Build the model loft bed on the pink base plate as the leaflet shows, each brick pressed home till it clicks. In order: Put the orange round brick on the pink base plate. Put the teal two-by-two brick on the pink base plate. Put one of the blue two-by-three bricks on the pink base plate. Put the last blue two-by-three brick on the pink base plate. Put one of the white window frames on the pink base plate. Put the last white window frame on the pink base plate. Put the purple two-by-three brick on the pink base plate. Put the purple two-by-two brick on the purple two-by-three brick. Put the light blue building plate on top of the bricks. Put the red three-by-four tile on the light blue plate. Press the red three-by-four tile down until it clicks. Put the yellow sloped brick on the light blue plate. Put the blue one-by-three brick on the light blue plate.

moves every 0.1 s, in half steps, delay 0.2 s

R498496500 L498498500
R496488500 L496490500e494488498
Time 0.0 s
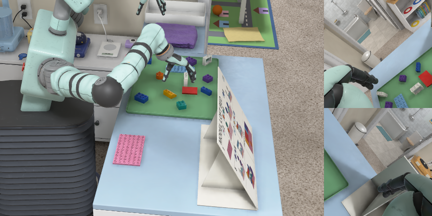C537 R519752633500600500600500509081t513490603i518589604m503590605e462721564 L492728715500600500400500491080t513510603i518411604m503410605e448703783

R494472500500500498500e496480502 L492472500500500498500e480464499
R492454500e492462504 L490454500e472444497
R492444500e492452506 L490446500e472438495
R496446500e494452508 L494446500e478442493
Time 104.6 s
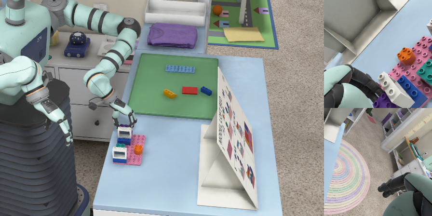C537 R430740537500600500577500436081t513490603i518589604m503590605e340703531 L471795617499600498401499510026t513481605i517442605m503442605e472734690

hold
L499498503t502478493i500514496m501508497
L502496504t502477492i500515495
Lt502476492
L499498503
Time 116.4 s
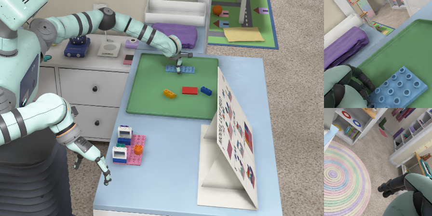C537 R459740498500600500588500453081t513490603i518589604m503590605e371703474 L526807736517598498491500400032t513491591i513430591m505463562e446736715

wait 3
L498500498t499500500
hold
hold
L498500500
hold
Lt499497500i500503500
Lt500495500i500505500
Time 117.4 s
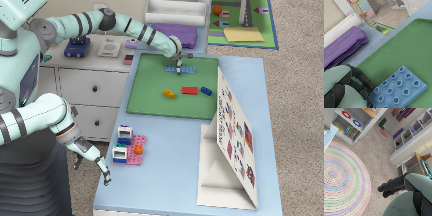C537 R459740498500600500588500453081t513490603i518589604m503590605e371703474 L526807736518598498491500400032t513491591i513430591m505463562e446736715

hold
Lt500499500i500501500
Lt500496500i501505499m500500499
Lt500491499i501510497m500500497
Lt501487498i502513496
Lm500500497
L498498500t501486497i502513497m500500497
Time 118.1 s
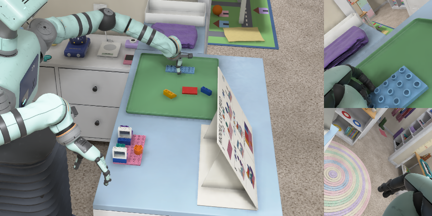C537 R459740498500600500588500453081t513490603i518589604m503590605e371703474 L526807736517598498491500400028t513489591i513434591m505463561e446736715

L495488497
L493472489500502500500i502514496m500500497
L486448466500510498500
L474428442500520498500
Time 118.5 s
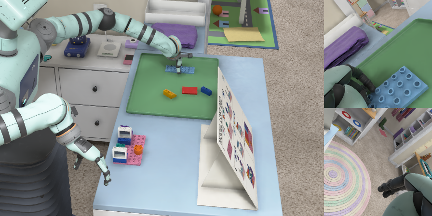C537 R459740498500600500588500453081t513490603i518589604m503590605e371703474 L526807736517598498491500400026t514487591i513434591m505463558e446736716

L462422414500528498500m500500498
L455426391499534496500e465442525
L452446382497538497500e473460516
L452470380496540499500m500499498e482482510
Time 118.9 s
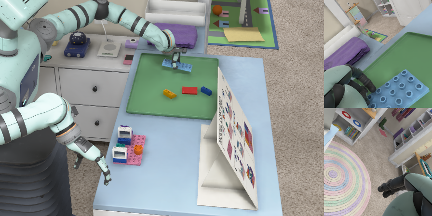C537 R459740498500600500588500453081t513490603i518589604m503590605e371703474 L521793724519598496477501403026t514487591i513434592m505463556e439726722

L452486380496540499500e493492504
L452494380496540499500e500496500
L452498380496540499500e507502496
L452498378495540497500e516508490
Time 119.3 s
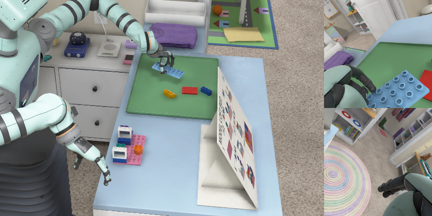C537 R459740498500600500588500453081t513490603i518589604m503590605e372703474 L511786697520597489450501414026t514487591i513434592m505462553e434719725

L450498378495540497500e525512484
L450500380496540499500e534514478
L454500379496540499500e539524473
L454498377496540499500e545524465
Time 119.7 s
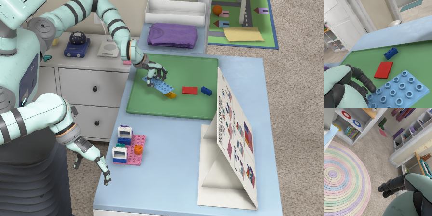C537 R458740498500600500588500453081t513490603i518589604m503590605e372703474 L498786667517597481424501435027t514487591i513434592m505462553e439721722

L452498378494540499500
L452498380494540499500
L452496380494540499500
L452498380494540499500
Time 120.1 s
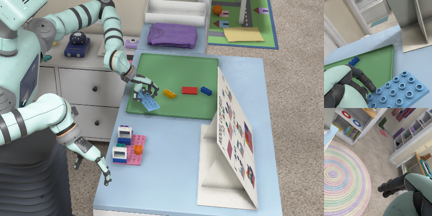C537 R459740498500600500588500453081t513490603i518589604m503590605e371703474 L488786640511596474408500461027t514487591i513434592m505462553e449727713

L456498387494538499500e546524434
L458498395496536499500e542518431
L463498408496530501500
L468496423496526501500
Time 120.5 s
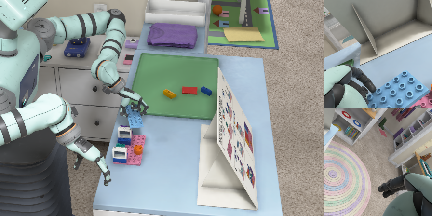C537 R459740497500600500588500453081t513490603i518589604m503590605e371703474 L478786615503595468401500489027t514487591i513434592m505462553e460733697

L476496442496520501500
L482498459496514501500
L488502476498508498500
L493504489498504498500
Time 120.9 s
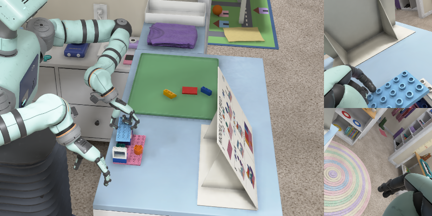C537 R459740497500600500588500453081t513490603i518589604m503590605e371703474 L472786599497594467400499507027t514487591i513434592m505462553e464736687

L495502497498502500500
L498498500
hold
hold
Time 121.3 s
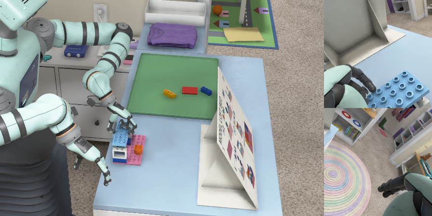C537 R459740497500600500588500453081t513490603i518589604m503590605e371703474 L470787596496594466400500510027t514487591i513434592m505462553e464737686

hold
Lt499487496
L499498504
L497498505
L497496505
L498496502
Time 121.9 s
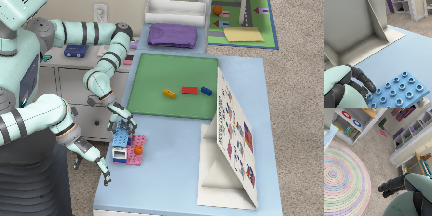C537 R459740497500600500588500453081t513490603i518589604m503590605e371703474 L471787596496594466400499510027t513487592i513433592m505462553e464737686

hold
hold
L498502502500502500500
L500508502
L500508502
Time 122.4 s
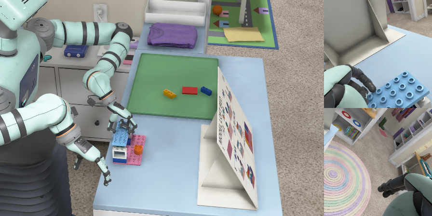C537 R459740497500600500588500453081t513490603i518589604m503590605e371703474 L471787596496594466401499510027t513487592i513433592m505462553e464737686

L498508502
L498508502
L498506502
L498506502
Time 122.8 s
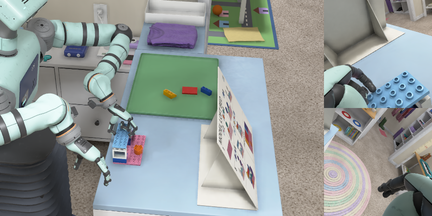C537 R459740497500600500588500453081t513490603i518589604m503590605e371703474 L471789596496594466401499511027t513487592i513433592m505462553e464739687

L498506502
hold
L498502502502500500500
hold
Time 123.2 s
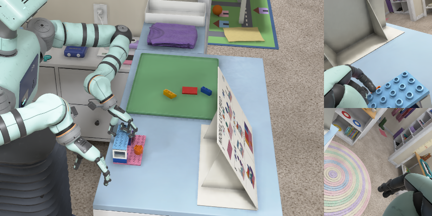C537 R458740497500600500588500453081t513490603i518589604m503590605e371703474 L471791596496594466401500511026t513487591i513433592m505462553e463740687

hold
L498510502
L498516502
L498524502500500500500
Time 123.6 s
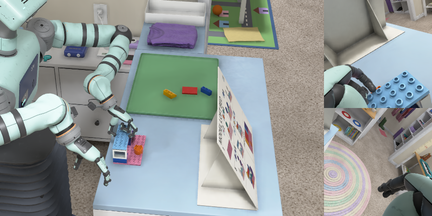C537 R458740497500600500588500453081t513490603i518589604m503590605e371703474 L471791596496594466401500511027t513487591i513433592m505462553e464740686

L498526502
L498524502
Lt500488497
hold
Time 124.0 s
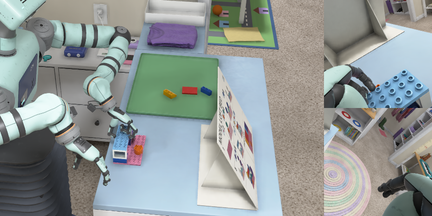C537 R458740497500600500588500453081t513490603i518589604m503590605e372703473 L471793596497594466401501511027t514487591i514433590m505462553e463742687

hold
L498510500t500494499i501508499
L498504502500500502500t499500500i500501500
L498502502t499501500i500499500e502496500
L498500500498500500500t499502500i500498500
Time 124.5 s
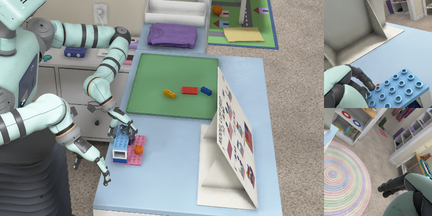C537 R459740497500600500588500453081t513490603i518589604m503590605e372703474 L471793597497594467401501511027t515487591i514433590m505462553e463742687

L498498500t499502501i500498502
Lt500503502i500498503
L497496503t500504503i500497504
L497494503i500499502
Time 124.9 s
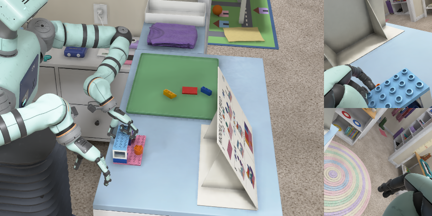C537 R459740497500600500588500453081t513490603i518589604m503590605e372703474 L471793596497594466401501511031t514490591i514430591m505462553e463741687

L501484506500498500500t500501500
L507472513500494500500t500500501m500501502
L519470537502484500500t499500500i499500500m500501505
L535476564504472499500
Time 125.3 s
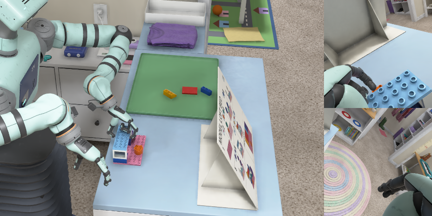C537 R459740497500600500588500453081t513490603i518589604m503590605e371703474 L471791597497594466400501510035t514493593i514428594m505462553e463740687

L553486588504458501500t499501500m500500505
L565494606504450501500m500500505e476470555
L569498615506446501500e474470549
L569498615507444503500t499500500m500500503e475474543
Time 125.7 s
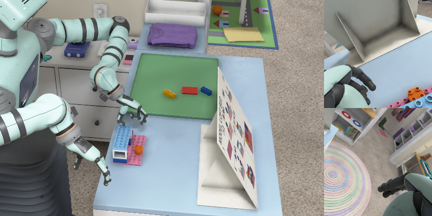C537 R459740497500600500588500453081t513490603i518589604m503590605e371703474 L484787616507595469402500480035t514493594i513428594m505463559e459733698

L571498615507444503500
L572498617507444503500
L572498617507444503500
L572498617505444505500
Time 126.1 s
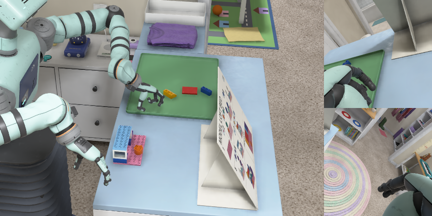C537 R458740497500600500588500453081t513490603i518589604m503590605e371703474 L500787641516596478419500441035t513493594i513428594m505463562e454728707

L572498617505446505500
L572498617505446503500
L571500611505446503500
L567504606503448503500
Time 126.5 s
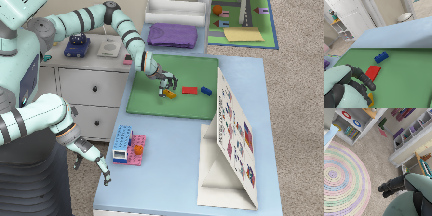C537 R459740498500600500588500453081t513490603i518589604m503590605e371703474 L517787667519598488450499414035t513493594i513428594m505463562e452726709

L561518595503454503500
L549534581503462503500
L537552563502470502500
L527558545502478500500
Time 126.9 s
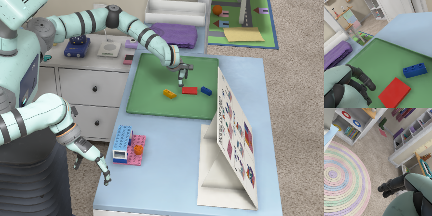C537 R459740498500600500588500453081t513490603i518589604m503590605e371703474 L530791688517598496482499402035t513493594i513428594m505463562e456730704

L517546529502486500500
L507528515
L501512506502498498500
hold
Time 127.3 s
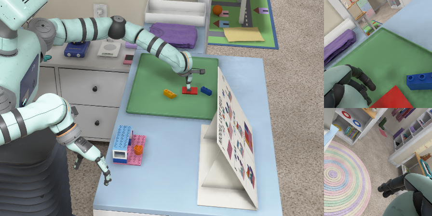C537 R459740498500600500588500453081t513490603i518589604m503590605e371703474 L535801695517599499494500400035t513493594i513428594m505463562e459736699

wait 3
L498498500
L498498498
L498498498
hold
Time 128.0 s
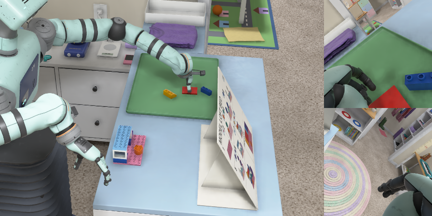C537 R459740498500600500588500453081t513490603i518589604m503590605e371703474 L535802695518598499494500400035t513493594i513428594m505463562e459738698

hold
L498506500t500498498i500501499
L498516500t500497501i500503500
L498518500t500499499i500502498
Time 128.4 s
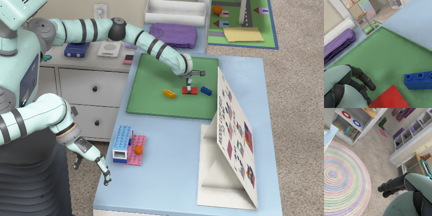C537 R459740498500600500588500453081t513490603i518589604m503590605e371703474 L535803695518598499494500400035t513493594i513428594m505463562e459738698

L498516500t500498499i500501500
L496510501t500495498i500504499m500500498
L496502501t499500499i500499499m500500501
Lt499501499m500500501
